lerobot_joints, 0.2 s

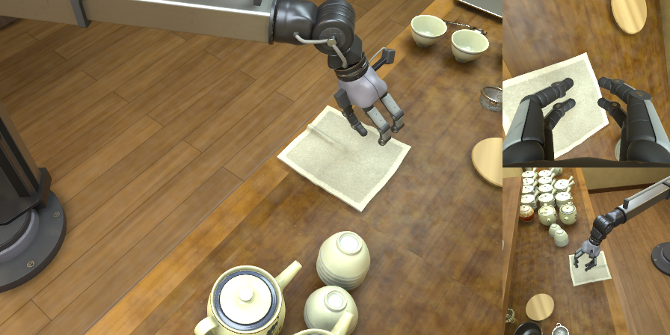R joints -74 310 310 -3 -61 43, 395 1170 81, 17 46 -87, 82 43 39, 36, tips 18 -26 147, 18 26 147, -18 26 147, -18 -26 147. Torso joints 826. Camera 1017 854 791, -61 6 -79, 9 100 1
{"j1.pos": -74.1, "j2.pos": 310.2, "j3.pos": 310.2, "j4.pos": -2.8, "j5.pos": -60.9, "j6.pos": 43.3, "grip.pos": 28, "thumb_x.pos": 18.4, "thumb_y.pos": -26.2, "thumb_z.pos": 146.8, "index_x.pos": 18.4, "index_y.pos": 25.7, "index_z.pos": 146.6, "middle_x.pos": -18.4, "middle_y.pos": 26.3, "middle_z.pos": 146.7, "ring_x.pos": -18.4, "ring_y.pos": -26.2, "ring_z.pos": 146.6, "t1.pos": 826.0}

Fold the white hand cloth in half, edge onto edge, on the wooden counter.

{"j1.pos": -75.2, "j2.pos": 309.6, "j3.pos": 309.6, "j4.pos": -3.2, "j5.pos": -64.0, "j6.pos": 59.7, "grip.pos": 28, "thumb_x.pos": 18.4, "thumb_y.pos": -26.3, "thumb_z.pos": 146.8, "index_x.pos": 18.4, "index_y.pos": 26.0, "index_z.pos": 146.7, "middle_x.pos": -18.4, "middle_y.pos": 26.8, "middle_z.pos": 146.8, "ring_x.pos": -18.4, "ring_y.pos": -26.1, "ring_z.pos": 146.7, "t1.pos": 826.0}
